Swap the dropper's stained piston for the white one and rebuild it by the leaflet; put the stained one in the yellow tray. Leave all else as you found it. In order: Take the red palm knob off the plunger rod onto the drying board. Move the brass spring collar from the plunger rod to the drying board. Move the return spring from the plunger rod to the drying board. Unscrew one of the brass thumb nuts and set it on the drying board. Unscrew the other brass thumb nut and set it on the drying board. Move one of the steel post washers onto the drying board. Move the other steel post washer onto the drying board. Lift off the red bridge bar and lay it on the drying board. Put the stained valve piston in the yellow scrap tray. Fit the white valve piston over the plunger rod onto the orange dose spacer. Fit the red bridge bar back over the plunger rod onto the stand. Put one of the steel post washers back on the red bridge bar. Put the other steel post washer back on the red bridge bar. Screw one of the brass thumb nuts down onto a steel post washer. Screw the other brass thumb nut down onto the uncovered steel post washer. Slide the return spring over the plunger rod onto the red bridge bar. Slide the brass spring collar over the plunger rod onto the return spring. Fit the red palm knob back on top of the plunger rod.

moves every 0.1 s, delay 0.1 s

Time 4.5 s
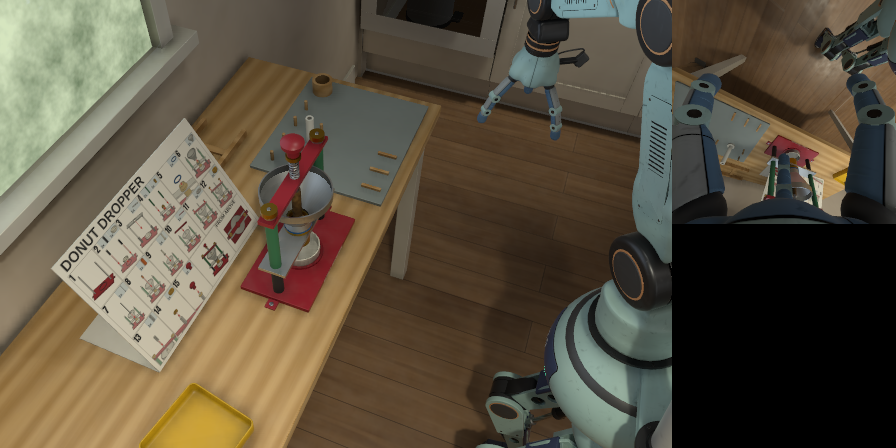C550 R594704494501600500464500407142t500418647i571541647m429541647e607603417

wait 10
R500504500
R501511500e499511500
R501519500e499521499
R502521499e499525498
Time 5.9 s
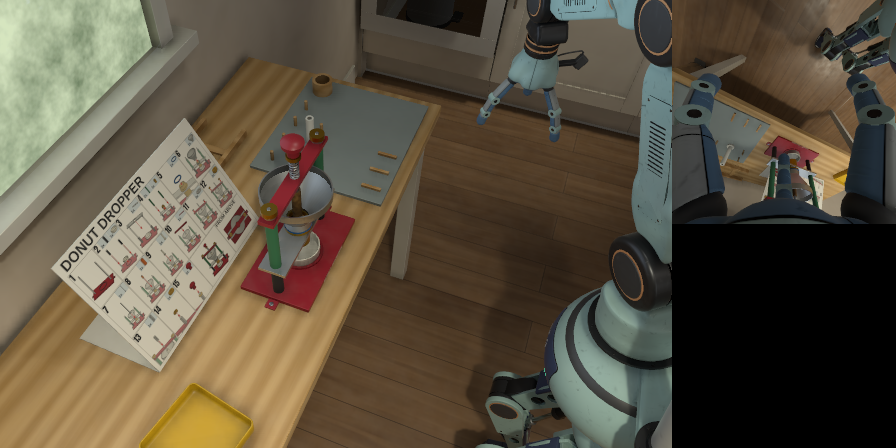C550 R594706494501600500464500407142t500418647i571541647m429541647e607605418

R500518499e499522498
R498514500e500519498
R498506501
hold
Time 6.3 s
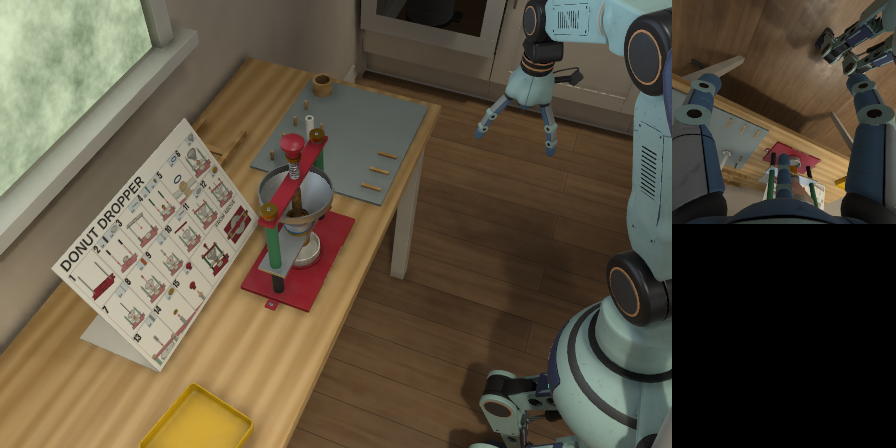C550 R595715494501600500464500407142t500418647i571541647m429541647e607615417

hold
hold
hold
R500500500
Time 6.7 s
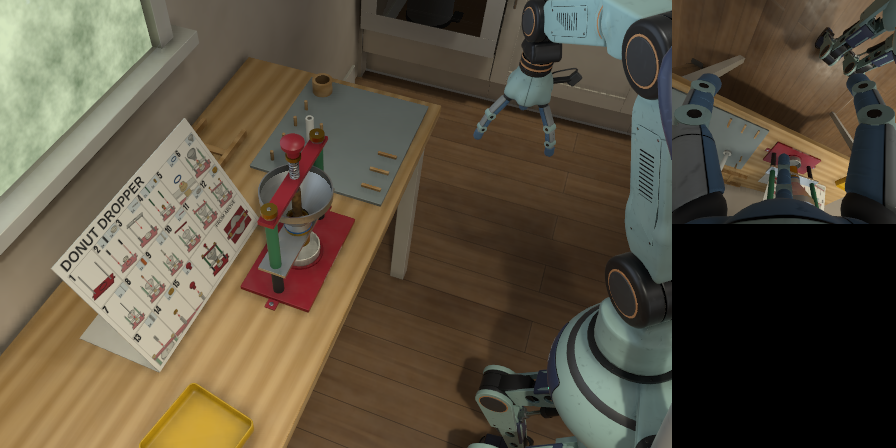C550 R594715494501600500464500407142t500418647i571541647m429541647e607615417

B503497500
B508491499
B513484498
B518478498
B523473497
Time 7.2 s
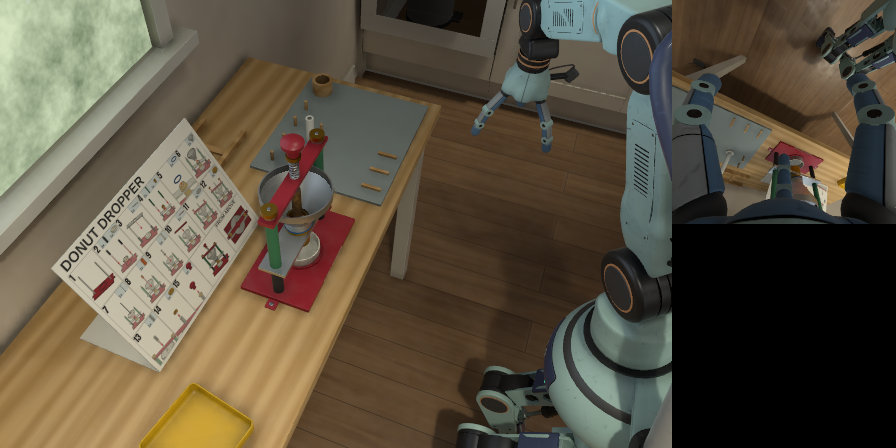C550 R593715498501600500464500407142t500418647i571541647m429541647e605615421

B526470497
B528468497
B530466497
B530465496
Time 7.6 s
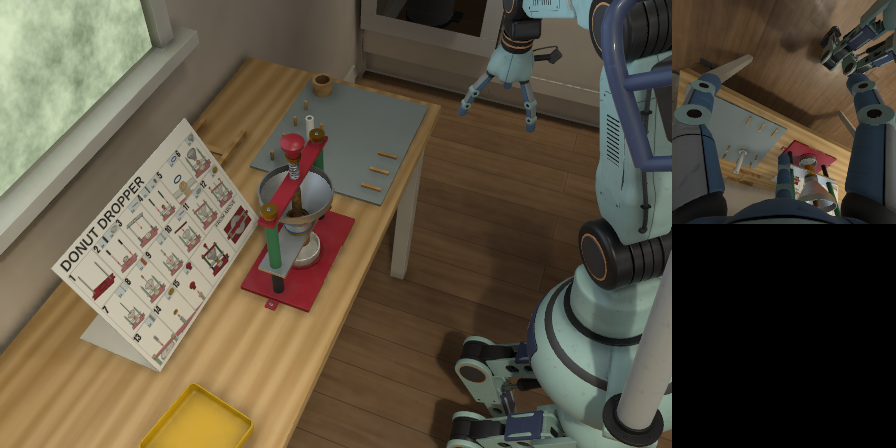C550 R588715514501600500463500407142t500418647i571541647m429541647e600615437

B528467496
B526470497
B523473497
B520477498
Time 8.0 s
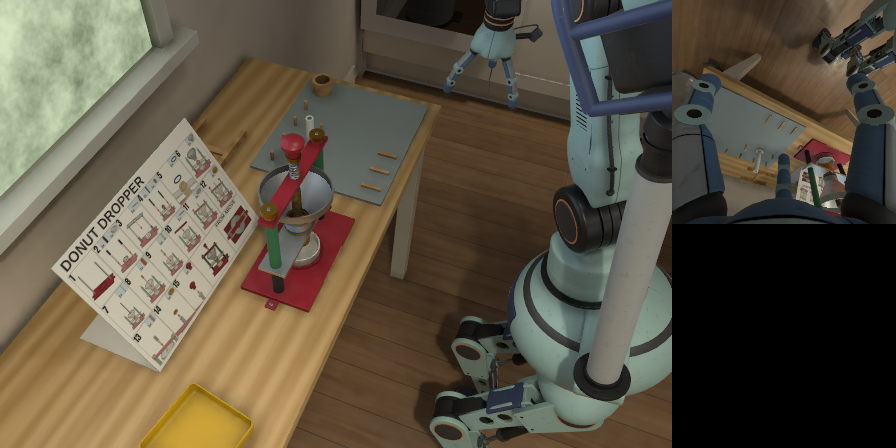C550 R583715533501600500462500407142t500418647i571541647m429541647e593615455

B515483498
B510489499
hold
hold
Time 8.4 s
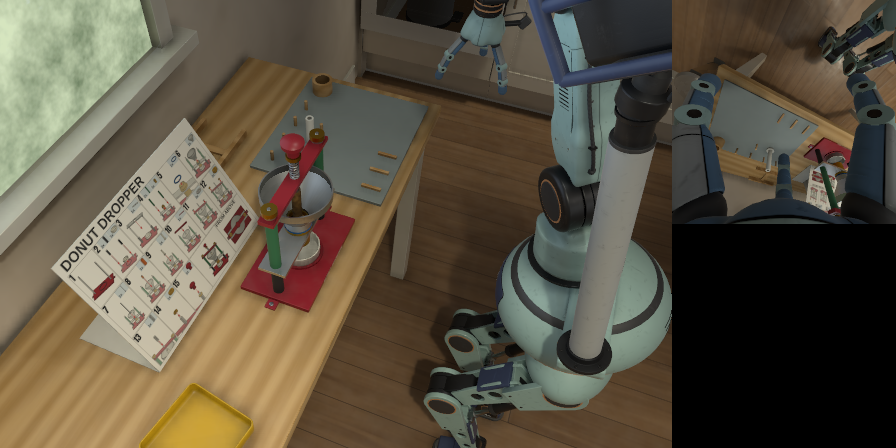C550 R580716543501600500462500408142t500418647i571541647m429541647e590615466

hold
hold
hold
R493500495t500504500i496498500m504498500
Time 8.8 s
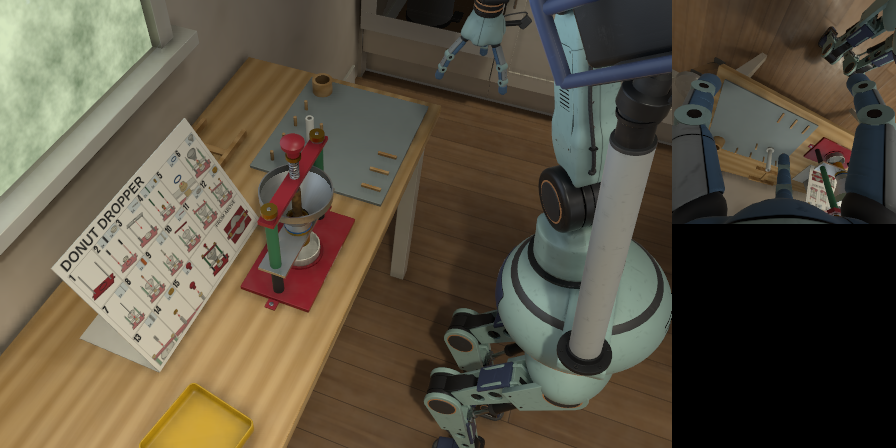C550 R580715543501600500462500408142t500418647i571541647m429541647e590615465

R485500488t500512500i490494500m510494500
R475499479i490494500m510494500
R467499472t500510499i491495499m509495499
R462498469t500507500i491495500m509495500
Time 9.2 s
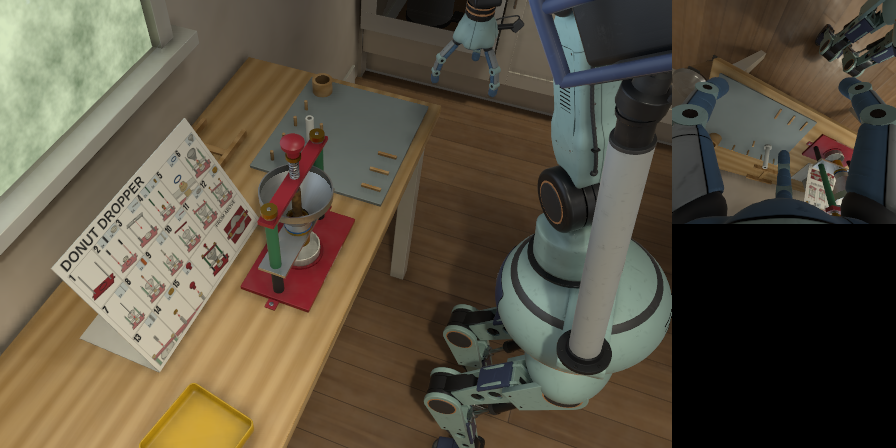C550 R574715538501600500462501408128t500428647i562536647m438536647e589614462

R461497467t500506500i490495500m510495500
R460493467t500505500i490494500m510494500
R460490467t500506500i490494500m510494500
R462487468t500507500i490494500m510494500
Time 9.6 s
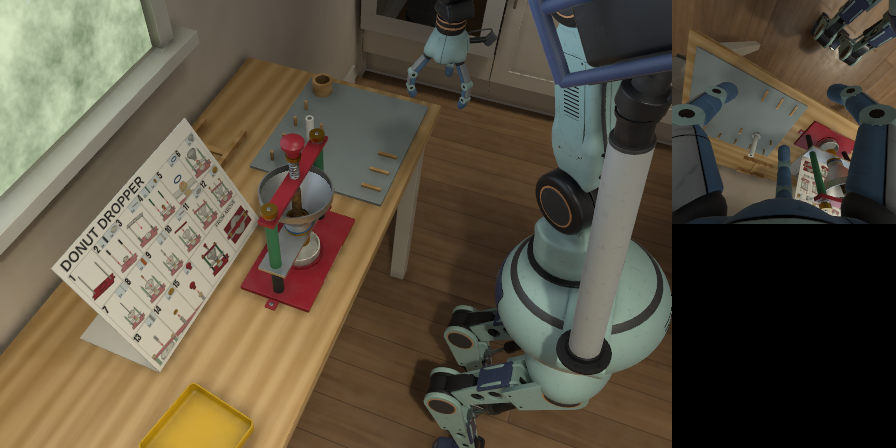C550 R559714526501600501462501408109t500435647i553531647m447531647e589613454

R462484469499500501500t500508500i490494500m510494500
R462482470t500508500i490494496m510494496
R463479470t500509500i490494492m510494492
R464477470t500509500i495497496m505497496
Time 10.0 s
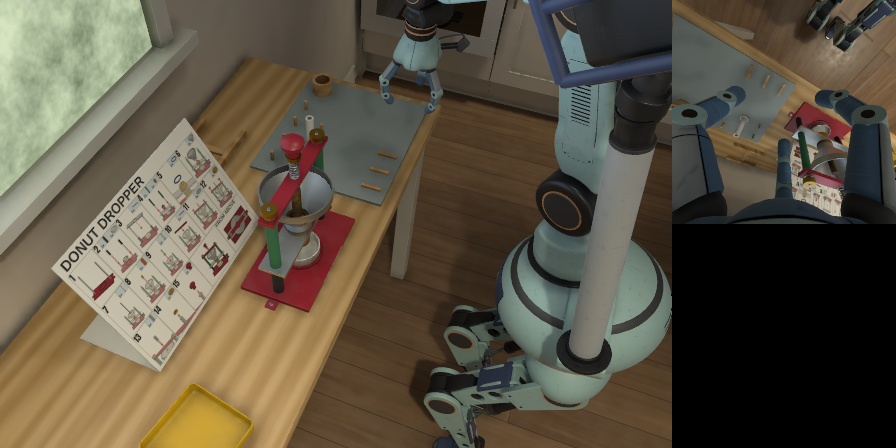C550 R542708512501600501462501408085t500444647i541524647m459524647e590612449

R464475470t500509498i496498495m504498495
R465475472t500512493
R465474472t500506498i494496497m506496497
R465474472t500518497i480488490m520488490
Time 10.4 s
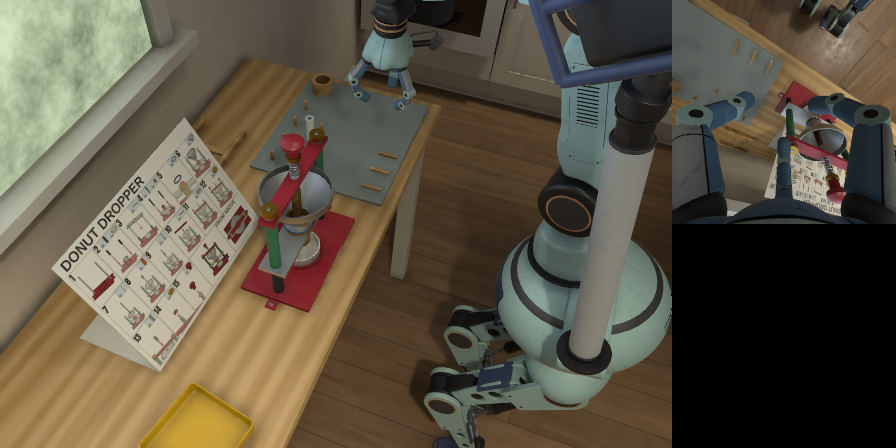C550 R524696498501600501462501408062t500457644i532519639m468519639e590612447

R465476471t500502497i501500500m499500500
R463480470t500509495i494497497m506497497
R461484469t500495497i510506502m490506502
R461491468i507504502m493504502
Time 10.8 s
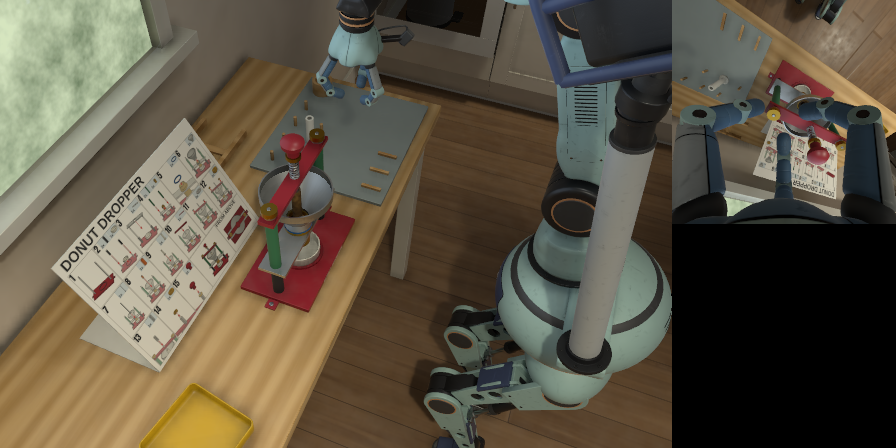C550 R508686485501600501462501408044t500467640i525514636m475514636e585613448

R461496468
R462500469
R465503471i502501501m498501501
R473504478
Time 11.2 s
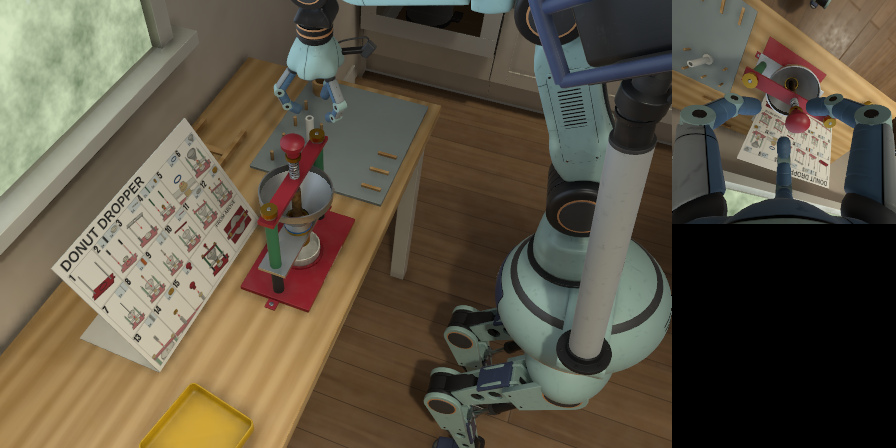C550 R493683473501600501462501408056t500464639i531518638m469518638e574617449

R482503485499499501500
R492501493
hold
R500500500
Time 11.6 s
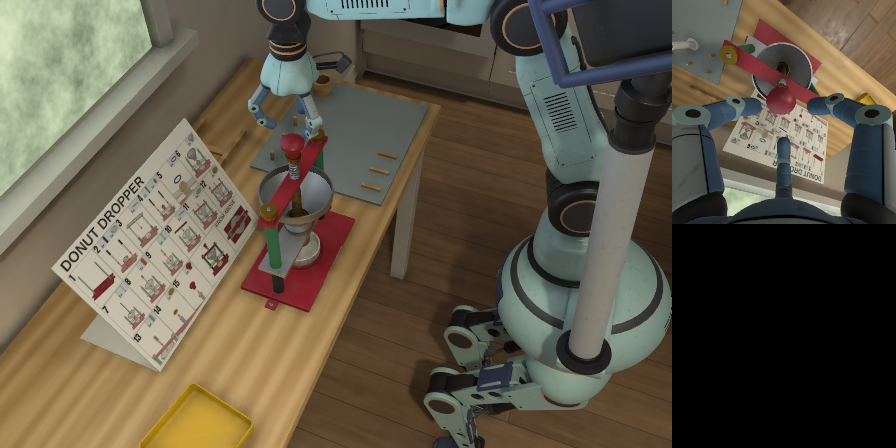C550 R482684465500600500462501407057t500464639i532518639m468518639e567620449

hold
R500502500
R499509502
R498517503
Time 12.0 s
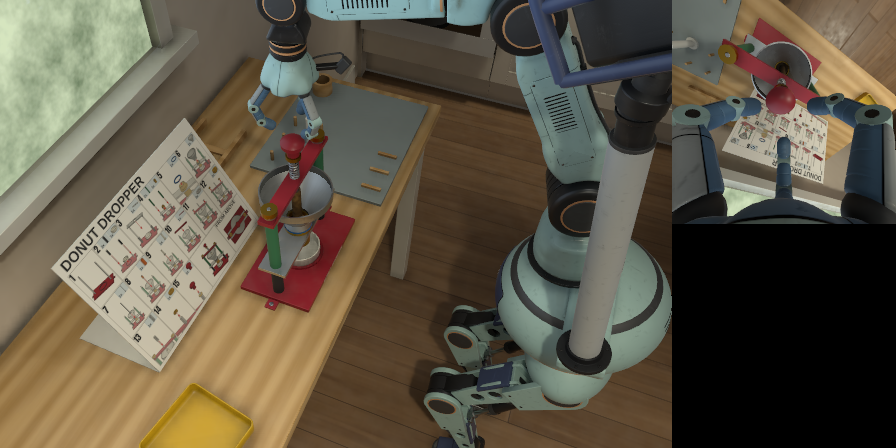C550 R482685464500600500462500407057t500464639i532518639m468518639e567620449

R497526503
R498532503
R499527502
R500518501
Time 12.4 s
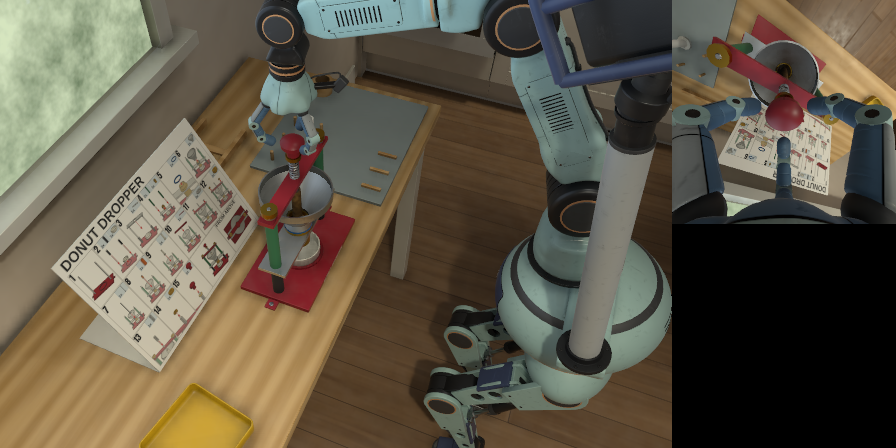C550 R481695466500600500462500407057t500464639i532518639m468518639e565621450

R500510500
hold
R500500500
Rt500502498i496498494m504498494
Rt500505494
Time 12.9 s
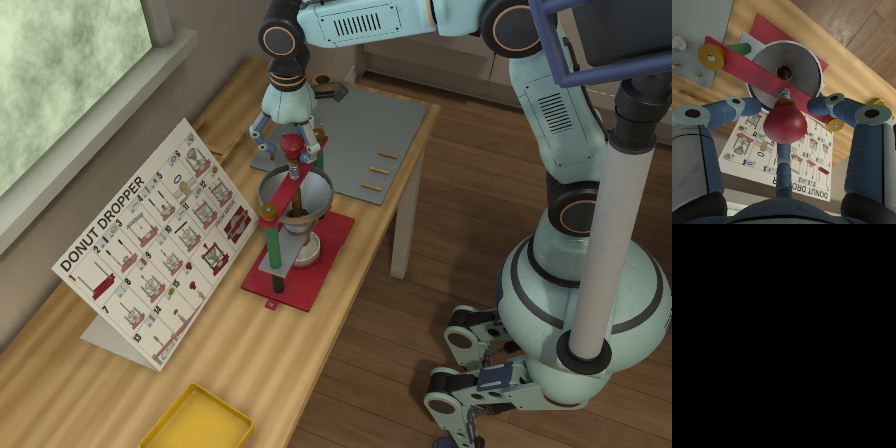C550 R481700466500600500462500407057t500464639i532518639m468518639e565621450

Ri496498495m504498495
Ri496498498m504498498
Ri496498500m504498500
Ri495497500m505497500
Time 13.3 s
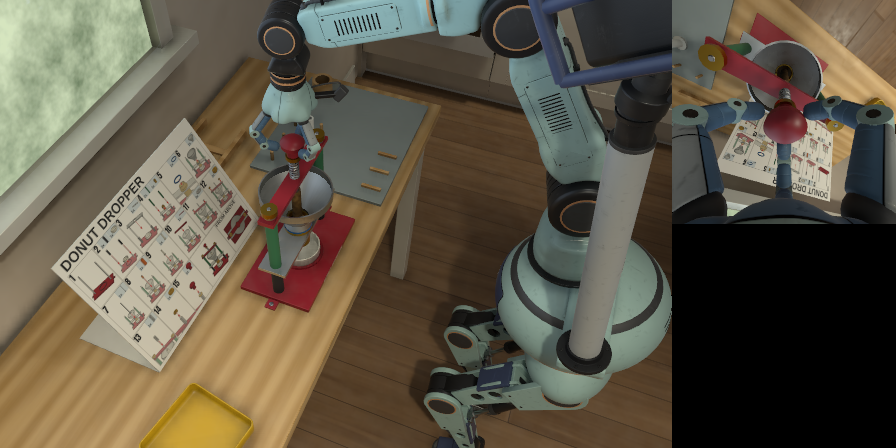C550 R481700466500600500462500407046t500469633i527515633m473515633e565621450

Rt500502500i496497500m504497500
Rt500503500i500500499m500500499
Ri501501499
Rt500498500i498500499m502500499
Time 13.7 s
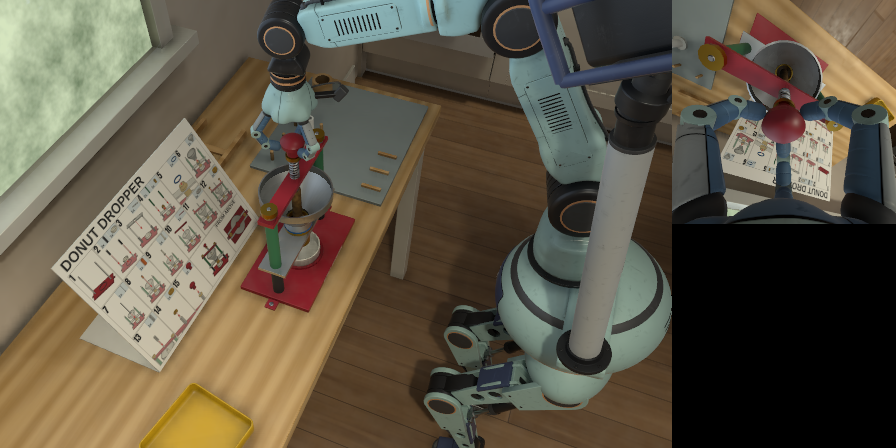C550 R481700466500600500462500407042t500470633i525514633m475514633e565621450

Rt500508496i484491491m516491491
Rt500518490i472484480m527484480
Rt500526483i467481469m533482469
Rt500525484i468483471m532483471
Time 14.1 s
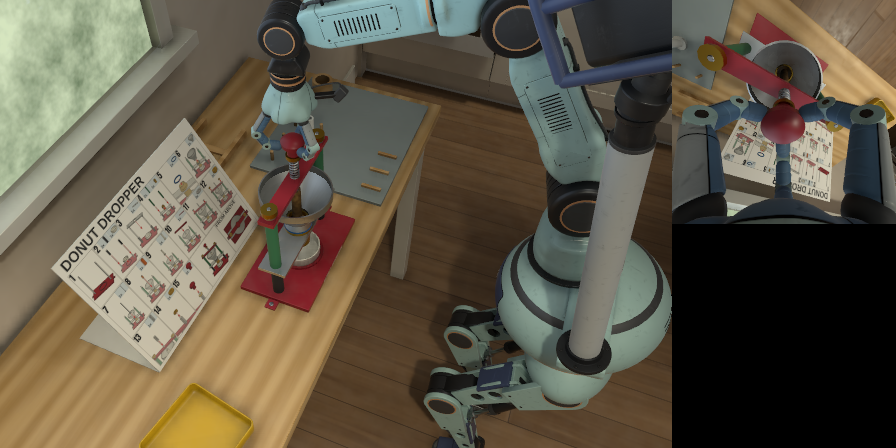C550 R481701466500600500462500407038t500472632i523512632m477512631e565621450

Rt500524485m532484472
Ri468483472m531484473
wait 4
R500498499
hold
R501498500
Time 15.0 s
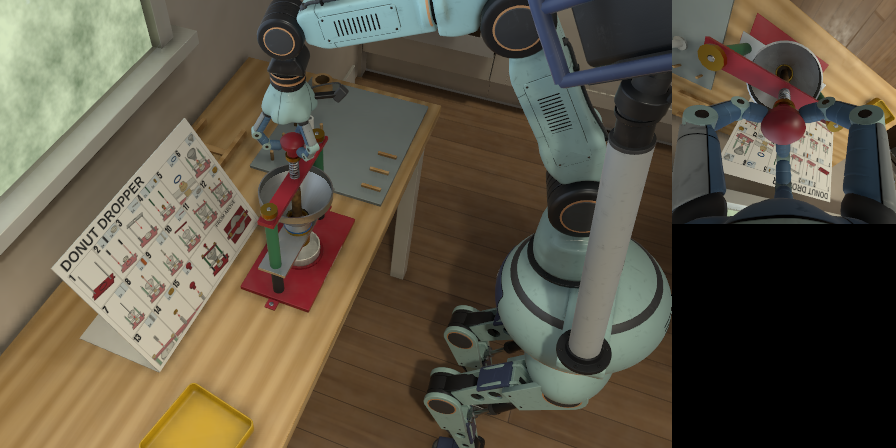C550 R481700466500600500462500407037t500473632i523513631m477512631e565621450

hold
R500499500
R500498500
R500492500
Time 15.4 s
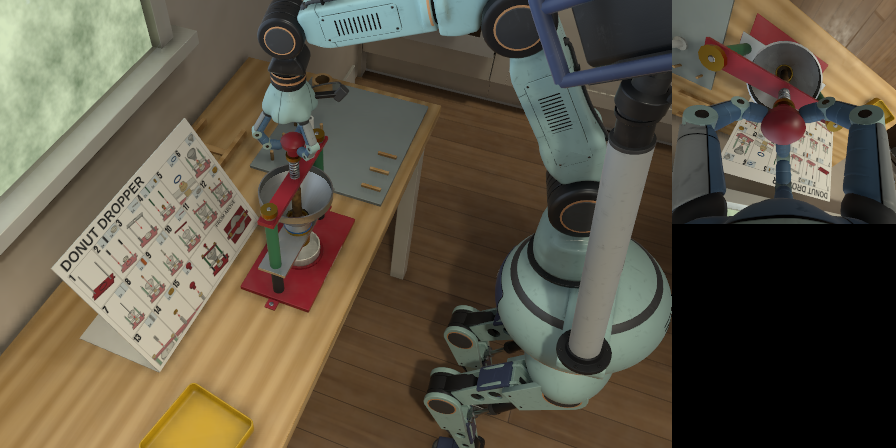C550 R481700466500600500462500407037t500473632i523513631m477512631e565621450

R500486500
R500483500
R500482500
R500482500
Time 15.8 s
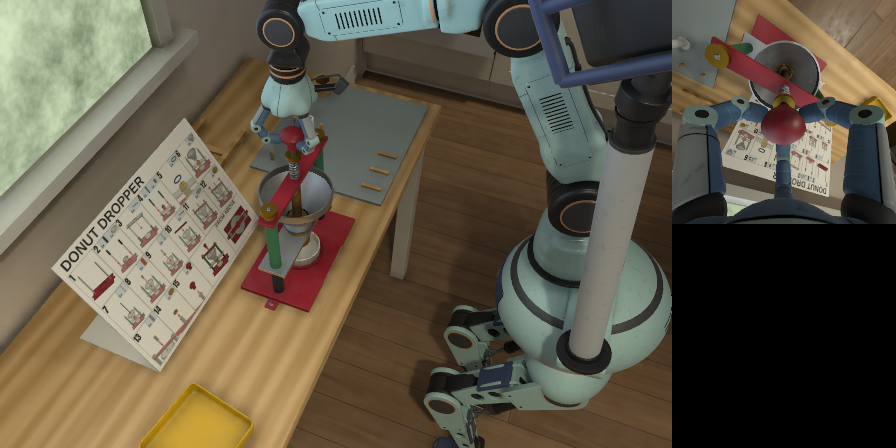C550 R481696466500600500462500407037t500473632i523513631m477512631e565621450

R501484500
R501486500
R500488500
R499489500
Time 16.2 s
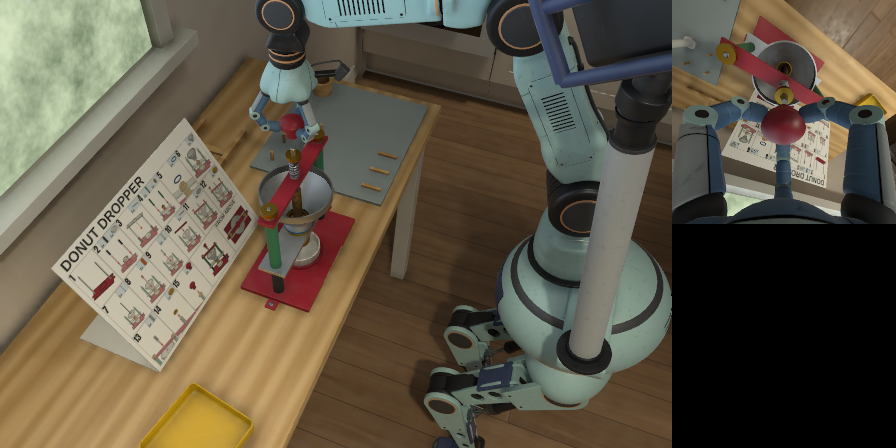C550 R481689466500600500462500407037t500473632i523513631m477512631e566620449

R500490500
R500494500
Rm532485473
R500500500
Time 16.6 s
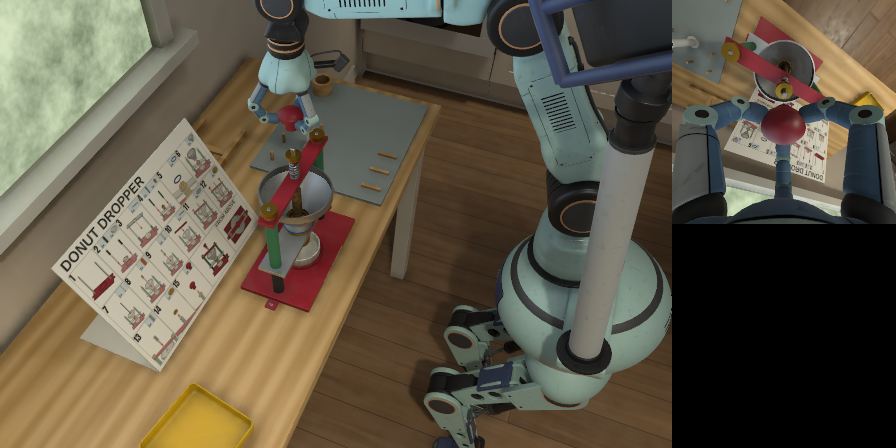C550 R481684466500600500462500407037t500473632i523513631m477512631e566620449

hold
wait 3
R500501500
hold
hold
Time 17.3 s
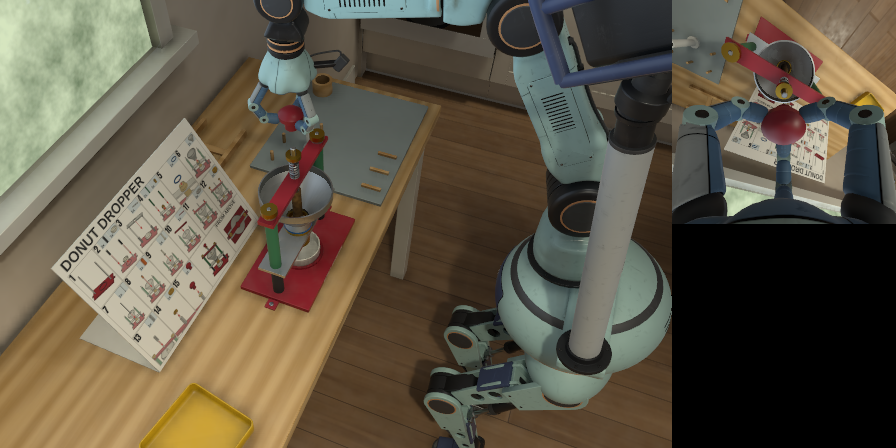C550 R481685466500600500462500407037t500473632i523513631m478512631e566620449

R500499500
R501491502
R503484507
R507486520
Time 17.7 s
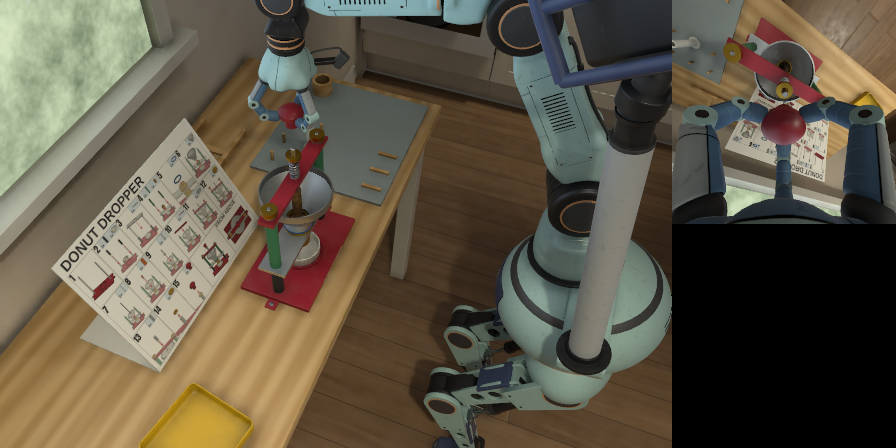C550 R481682467500600500462500407037t500473632i523513631m478512631e566620449

R511492533
R515496543
R518499550
R519501553
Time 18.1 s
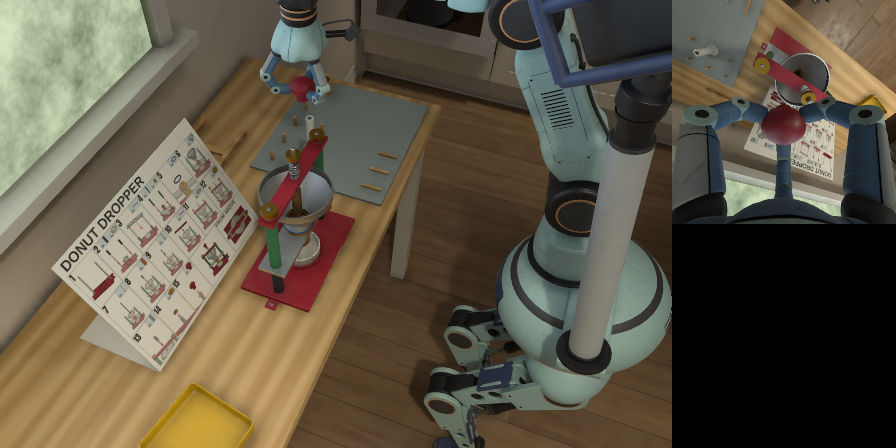C550 R487679482500600500462500407037t500473632i523513631m478512631e568620452

R519503554
R518509552
R517517549
R516526545
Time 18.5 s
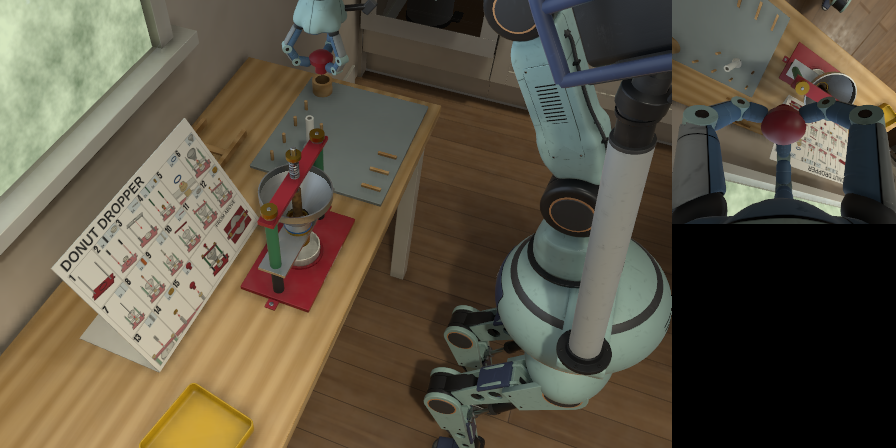C550 R495682505500600499462499407037t500473632i523513631m478512631e569620459

R514535540501501500500
R510544530
R507551521
R504552512
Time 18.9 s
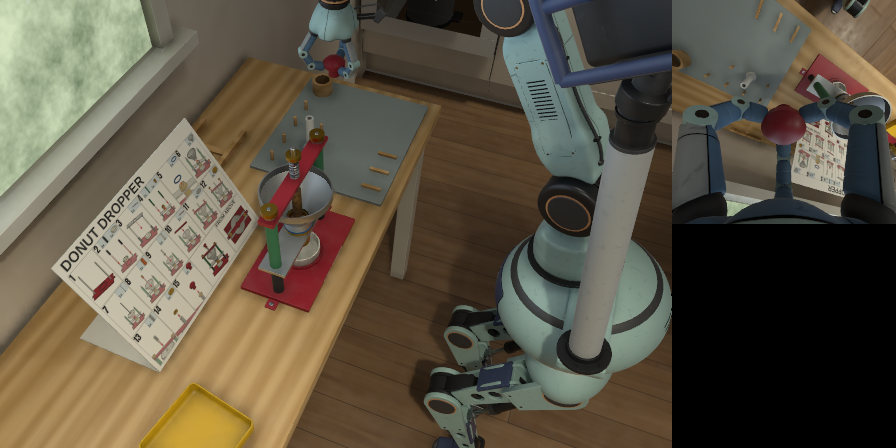C550 R501699520500600499462499408037t500473632i523513631m478512631e568623466

R502554505
R501556501
R500556500
R500554500
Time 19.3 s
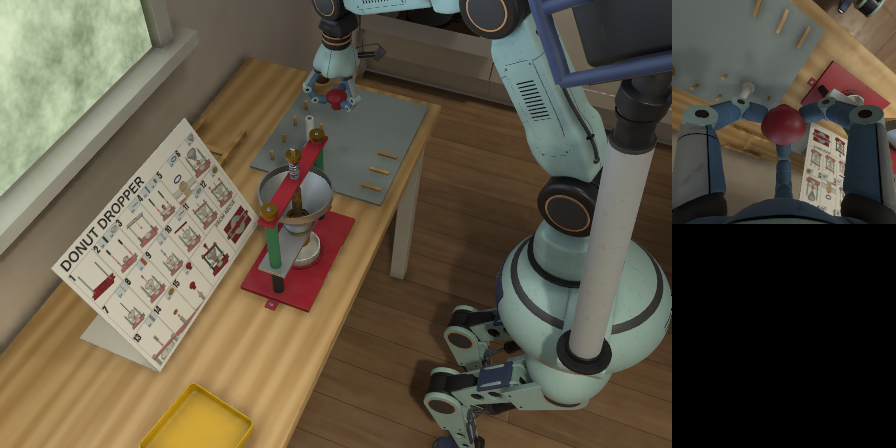C550 R502723522500600500462500408037t500473632i523513631m478512631e564627470

R500555500
R500556500
R500557500
R500555500
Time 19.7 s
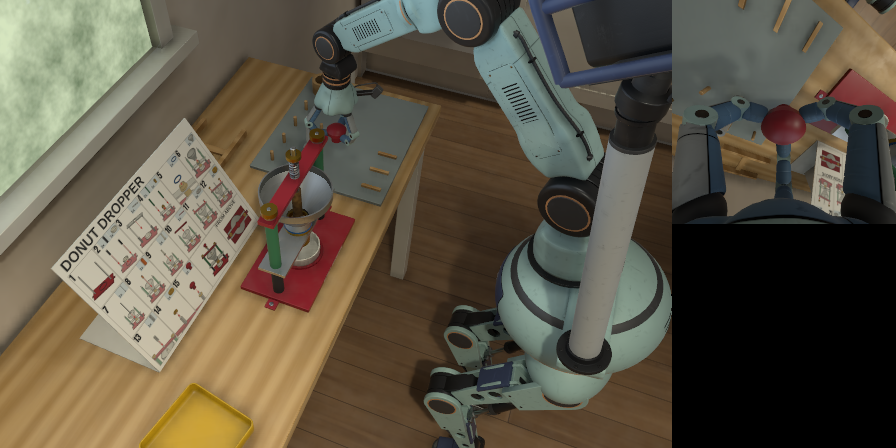C550 R502747523500600500462500408037t500473632i523513631m478512631e557634475

R500554500
R501547499
R501538499
R500526500
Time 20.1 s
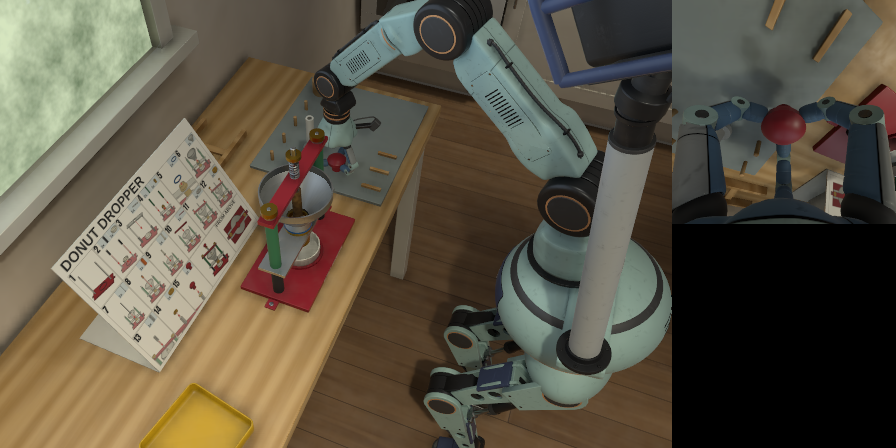C550 R502770522500600500462500407037t500473632i523513631m478512631e549645482

R500516500
R500507500
hold
hold
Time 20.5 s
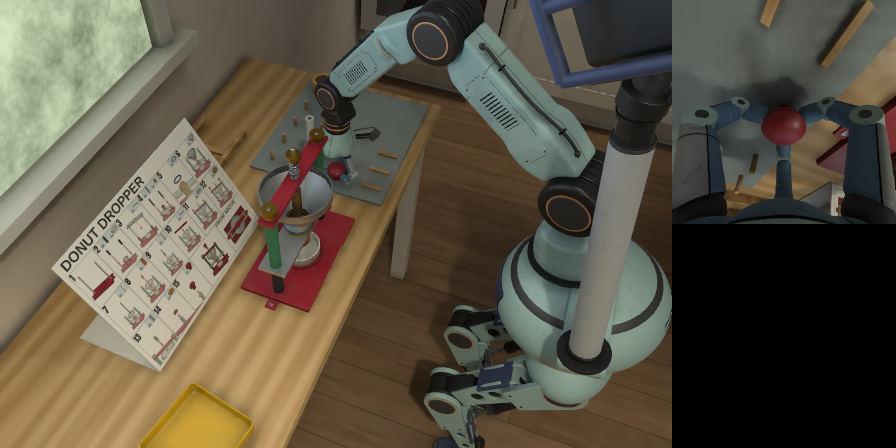C550 R502775522500600500462500407037t500473631i523513631m478513631e546649484

R500500500
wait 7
Rt500517491i475486482m525488483
Rt500505498i491495497m509496497
Rt500499500i500500501m500500501
Rt500497500i502501500m498501500
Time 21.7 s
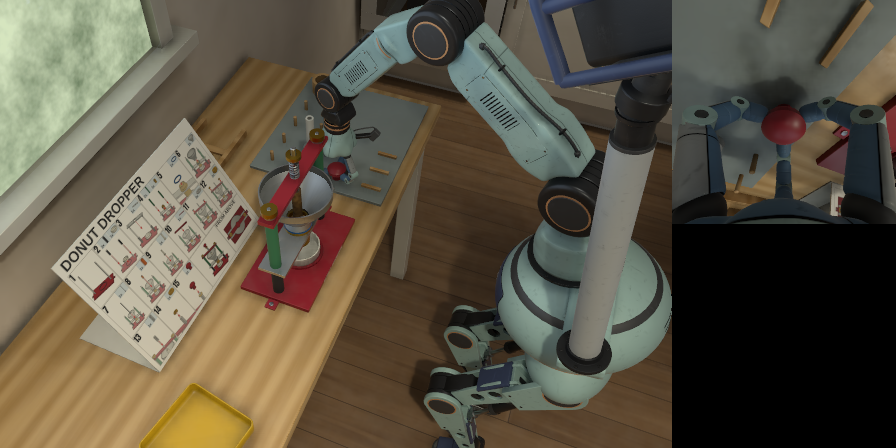C550 R502775522500600500462500407038t500472632i524513632m477513632e546649483

Rt500495501i503502500m496502500
Rt500493504i506504504m493504504
Ri507505505m493505505
Rt500498502i504503503m496503503
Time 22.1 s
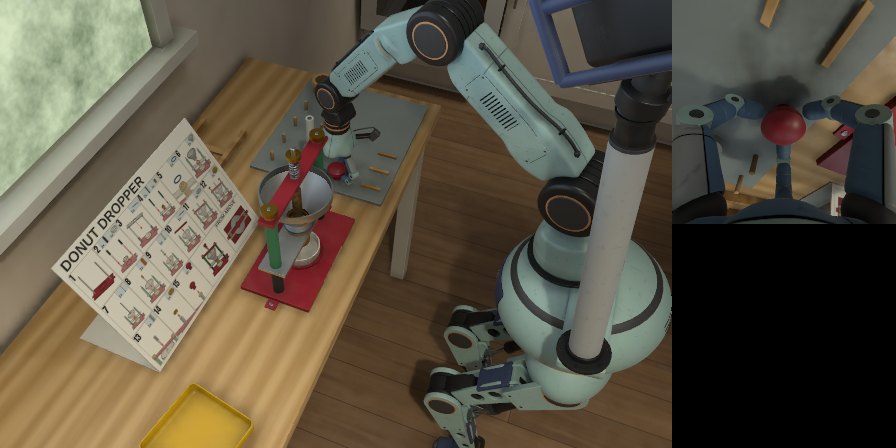C550 R502775522500600500462500407047t500467633i527515633m473515633e546649484

Rt500501500i501501501m499501501
R500499500
hold
Rt500500501
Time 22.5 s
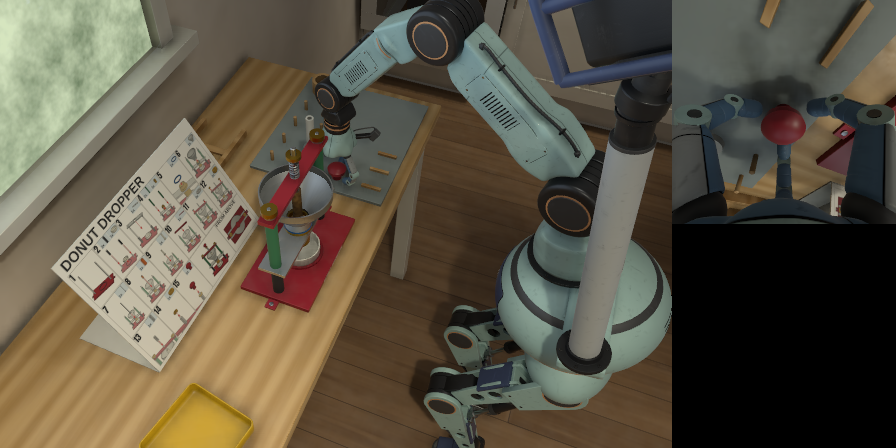C550 R502775522500600500462500407054t500466635i531518636m469518636e546649483

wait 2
R500498500
R500491500
R500481500t500502498i495497496m505497496
R500466500t500504496
